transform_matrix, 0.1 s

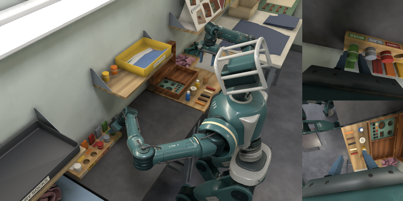R 311 -304 1082, 0 -1 -100, 100 -1 0, 58. L 587 254 865, 57 0 -82, 0 100 0, 32. Base. Camera -134 1045 1958, 40 -65 -65, -85 -52 0
right matrix: 0.006 1.000 0.002 0.311 1.000 -0.006 -0.005 -0.304 -0.005 0.002 -1.000 1.082; gripper: 0.058
left matrix: -0.821 0.003 0.571 0.587 0.004 1.000 0.001 0.254 -0.571 0.003 -0.821 0.865; gripper: 0.032
base: 0.000 0.000 0.000

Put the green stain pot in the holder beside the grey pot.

left matrix: -0.820 0.003 0.572 0.587 0.004 1.000 0.001 0.254 -0.572 0.003 -0.820 0.859; gripper: 0.022
